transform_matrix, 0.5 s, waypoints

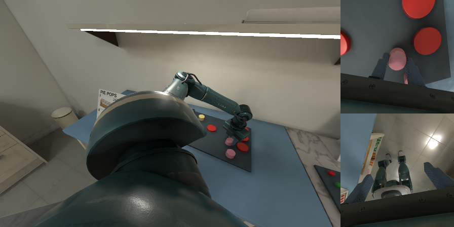R 327 -131 403, 0 0 -100, 0 -100 0, 110. L 484 394 50, 9 4 -99, 24 -97 -2, 37. Base. Head 75 39. Camera 51 83 572, 20 76 -62, 97 -25 0
right matrix: 1.000 -0.001 0.000 0.327 -0.001 -1.000 0.002 -0.131 0.000 -0.002 -1.000 0.403; gripper: 0.110
left matrix: 0.966 0.240 0.094 0.484 0.237 -0.971 0.041 0.394 0.101 -0.017 -0.995 0.050; gripper: 0.037
base: 0.000 0.000 0.000
head: 1.316 0.674

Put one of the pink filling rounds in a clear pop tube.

right matrix: 1.000 0.000 0.000 0.327 0.000 -1.000 0.003 -0.131 0.000 -0.003 -1.000 0.403
left matrix: 0.916 0.392 0.090 0.421 0.388 -0.920 0.057 0.455 0.105 -0.017 -0.994 0.105; gripper: 0.034
head: 1.314 0.674
